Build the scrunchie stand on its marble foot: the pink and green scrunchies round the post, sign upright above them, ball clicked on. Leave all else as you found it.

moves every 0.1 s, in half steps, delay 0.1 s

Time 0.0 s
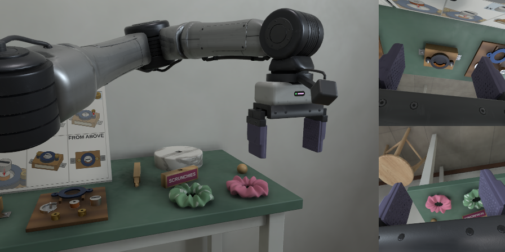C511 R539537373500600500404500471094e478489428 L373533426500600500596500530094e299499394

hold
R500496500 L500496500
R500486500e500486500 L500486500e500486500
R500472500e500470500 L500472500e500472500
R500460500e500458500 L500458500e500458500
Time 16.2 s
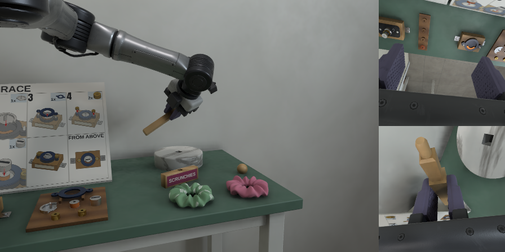C511 R487536477457566561562571468017e431478435 L340498415500600500595500530094e271468375

R508496514523474481500e525488505
R507498516522474483500e520498502
R508500514523474481500e523496504
R507500511523474481500e523496504
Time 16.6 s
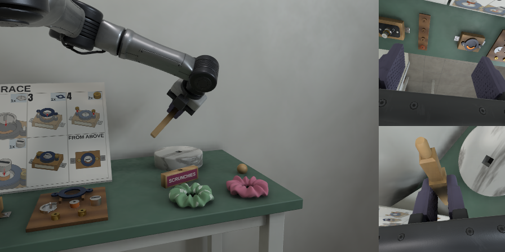C511 R489535481454563562576565492017e435477435 L340498415500600500595500530094e271468375

R507500511525474482500e522502502
R506504513523474481500e520504502
R504504512523476481500e522494502
R506504510525476482500e520500502
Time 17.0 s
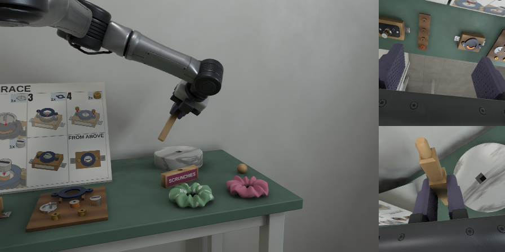C511 R490535483450559564583554514017e440477436 L340498415500600500595500530094e271468375

R506506510526476480500e521508501
R505510508526476480500e521504501
R503508507526478480500e516502500
R503510507526478480500e512514500
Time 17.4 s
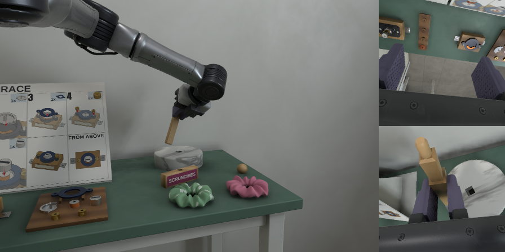C511 R491537485446554565584535540017e444477436 L340498415500600500596500530094e271468375

R501514505526478480500e521506501
R502514504526478480500e519502500
R502510504525480482500e514510499
R501514503522482483500e512516500
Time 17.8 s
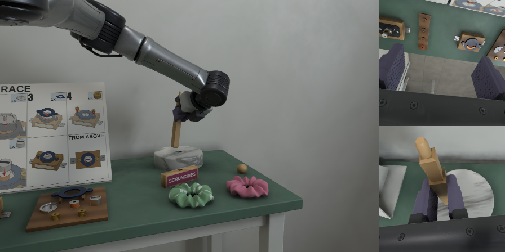C511 R492540486444550566580514558017e448478436 L340498415500600500596500530094e271467375

R500512500518486485500e516500500
R500508500512490491500e512498500
Re507494500
R500502500501498498500
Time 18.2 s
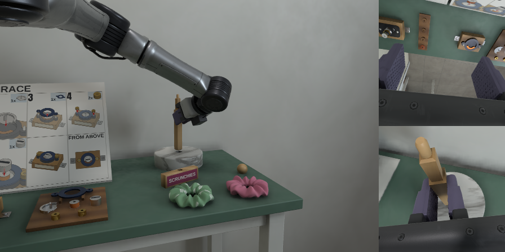C511 R492541486442547566575501566017e450479436 L340498415500600500595500530094e271468375

hold
hold
R500500500
R499504502
R501508503
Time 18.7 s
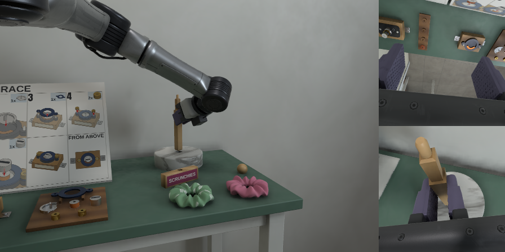C511 R492542486442548566575500566017e451479436 L340498415500600500596500530094e271468375

R501512503
R500512500
R500512500
R500510500
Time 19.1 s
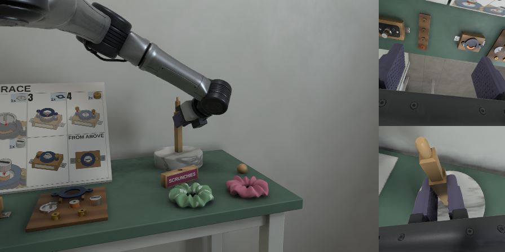C511 R492544487442548566575500566017e451481436 L340498415500600500595500530094e271468375

R500510500
R500510500
R500512500
R500512500
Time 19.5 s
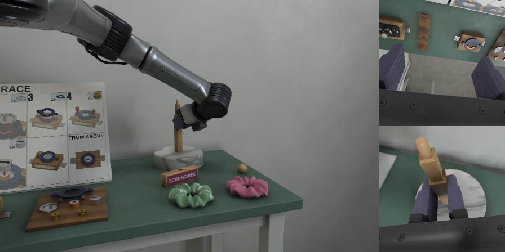C511 R492546487442548566575500566017e452482436 L340498415500600500595500530094e271468375

R500512500
R500510500
R500510500
R500512500
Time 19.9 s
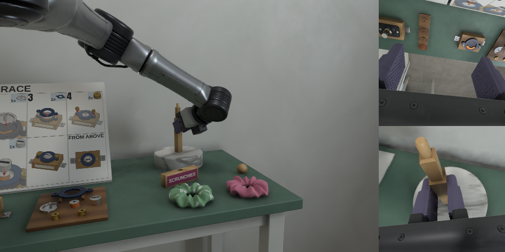C511 R492548487442548566575500566017e452484436 L340498415500600500595500530094e271468375

R500512500
R500510500
R500506500
hold
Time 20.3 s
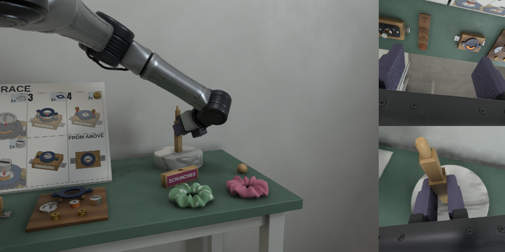C511 R492551487442548566575500566017e452486435 L340498415500600500595500530094e271468375

hold
R500500500
hold
hold
hold
R500500500500500500517
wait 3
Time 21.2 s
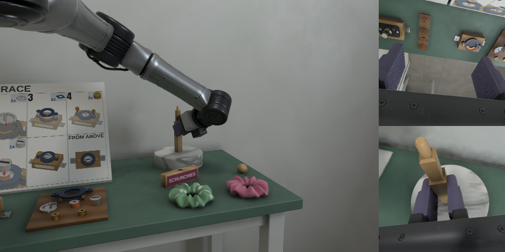C511 R492551487442547566575500566017e452486435 L340498415500600500595500530094e271468375

hold
hold
hold
hold
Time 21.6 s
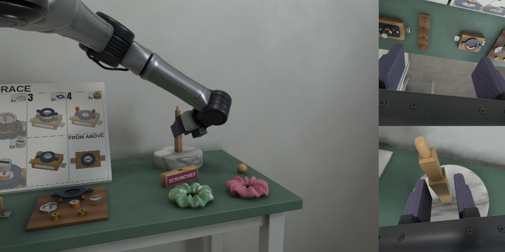C511 R492551487442548566575500566034e452486435 L340498415500600500595500530094e271468375

R508498491
R518496478
R537494457496502495500
R550494439489504491500
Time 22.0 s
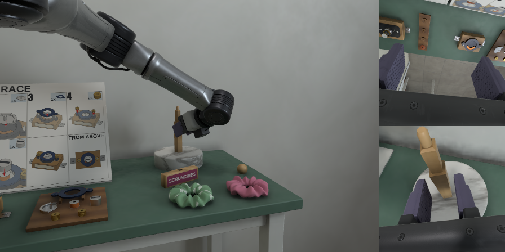C511 R493550485442548566575500566034e453486435 L340498415500600500595500530094e271468375

R561500425482506487500
R565508415476508486500
R568512410474510482500
R566514409472510481503
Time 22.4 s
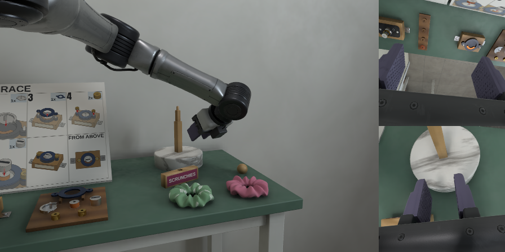C511 R505550470449560562578501563034e456486435 L340498415500600500595500530094e270468375

R566518409472510481500
R566520409472510481500
R566522409472508481500
R564522408472508481500
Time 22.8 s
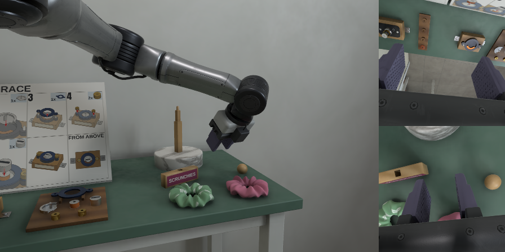C511 R521554448464579550583502556037e459492434 L340498415500600500595500530094e270468375

R564524408472510481500
R563526410472510481500
R560532415474510482500
R554534421475508483500
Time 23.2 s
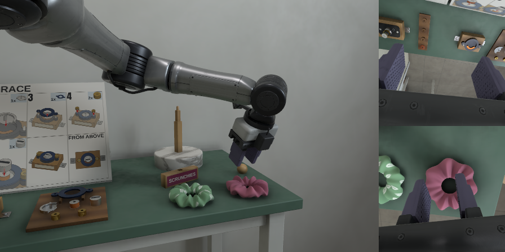C511 R532559431477590536586502551037e465501431 L340498415500600500595500530094e270468375

R539532442480506486500
R524524463487504490500
R511514486493502496500
hold
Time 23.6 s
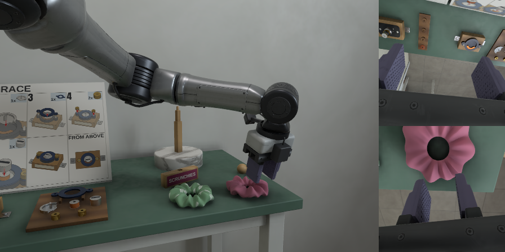C511 R541565418488596524589500546037e468508428 L340498415500600500595500530094e270468375

hold
hold
R498508499
R498520499
R498532499
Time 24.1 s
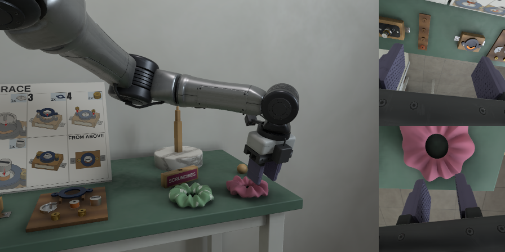C511 R541565418488597523589500546037e469509427 L340498415500600500595500530094e270468375

R500540500
R500540500
R500532500
R500522500500500500497
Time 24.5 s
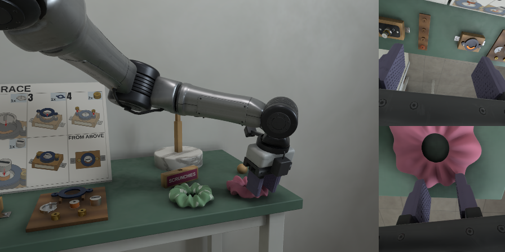C511 R541572418488597523589500546037e469513426 L340498415500600500595500530094e271468375

R500512500
R500506500
R500502500501500498496
hold
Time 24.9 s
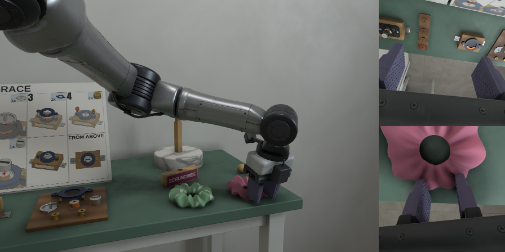C511 R541577418488597523589500546034e469514425 L340498415500600500595500530094e271468375

R500500500500500500503
hold
hold
R500500500500500500490
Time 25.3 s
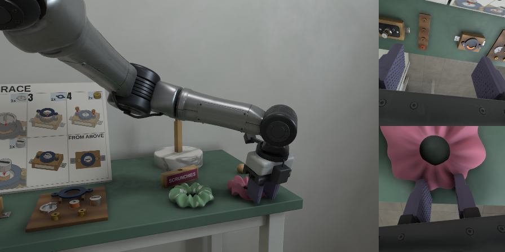C511 R541577418488597523589500546036e469514425 L340498415500600500595500530094e271468375

R500500500500500500490
R500500500500500500490
R500500500500500500490
R500500500500500500490
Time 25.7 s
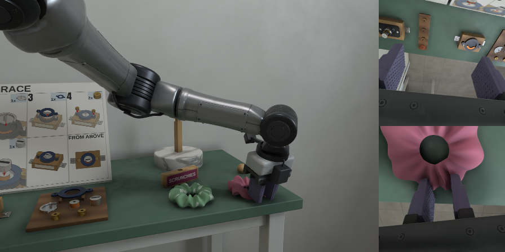C511 R541577418488597523589500546026e469514425 L340498415500600500595500530094e271468375

R500500500500500500490
R500500500500500500492
R500500500500500500493
hold
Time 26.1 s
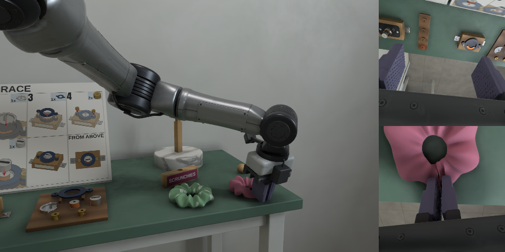C511 R541577418488597523589500546006e469514425 L340498415500600500595500530094e271468375

R498500499500500500495
hold
hold
hold
hold
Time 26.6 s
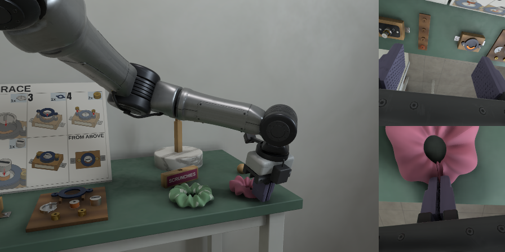C511 R541576418488597523589500546002e469514425 L340498415500600500595500530094e271468375

R498490503
R496476507502500501500
R488454521507498504500
R477434535511496509500e489450522
R464422553514494511500
